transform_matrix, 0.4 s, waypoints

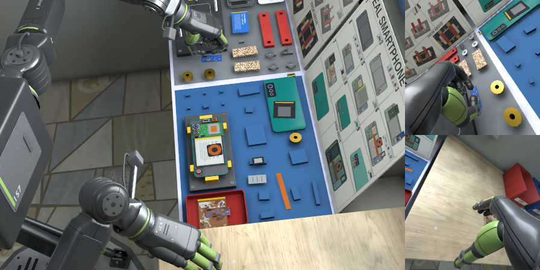R 491 -155 174, 0 0 -100, 100 0 0, 96, tips 15 -12 123, 21 106 124, 4 106 125, -13 107 122, -28 104 102. L 394 482 32, 0 -1 -100, -95 -31 0, 4, tips 18 -33 106, 18 -61 108, 6 -44 74, -10 -40 66, -21 -39 60. Base. Camera 740 -680 1264, -20 58 -79, 97 20 -9
right matrix: 0.001 1.000 -0.001 0.491 1.000 -0.001 -0.003 -0.155 -0.003 -0.001 -1.000 0.174; gripper: 0.096; thumb: 0.015 -0.012 0.123; index: 0.021 0.106 0.124; middle: 0.004 0.106 0.125; ring: -0.013 0.107 0.122; little: -0.028 0.104 0.102
left matrix: 0.306 -0.952 -0.003 0.394 -0.952 -0.306 -0.005 0.482 0.004 0.005 -1.000 0.032; gripper: 0.004; thumb: 0.018 -0.033 0.106; index: 0.018 -0.061 0.108; middle: 0.006 -0.044 0.074; ring: -0.010 -0.040 0.066; little: -0.021 -0.039 0.060
base: 0.000 0.000 0.000

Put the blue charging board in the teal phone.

right matrix: 0.001 1.000 0.000 0.491 1.000 -0.001 -0.005 -0.155 -0.005 0.000 -1.000 0.175
left matrix: 0.307 -0.952 -0.001 0.392 -0.952 -0.307 -0.003 0.494 0.003 0.002 -1.000 0.016; index: 0.018 -0.060 0.108; little: -0.021 -0.040 0.059
